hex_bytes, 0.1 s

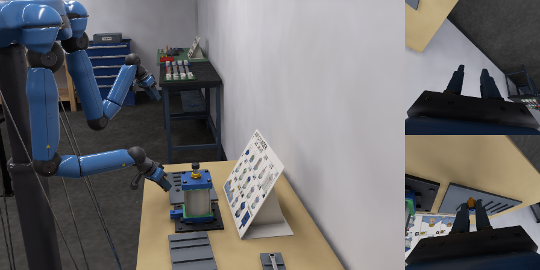R -177 773 1634, 43 78 45, -73 0 69, 18. L -253 508 2112, 37 86 36, -69 0 72, 37. Base. Camera 843, -1 32 95, 100 3 0

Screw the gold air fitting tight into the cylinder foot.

89471778978C7EE776FFF8008008008008008009BF800800800
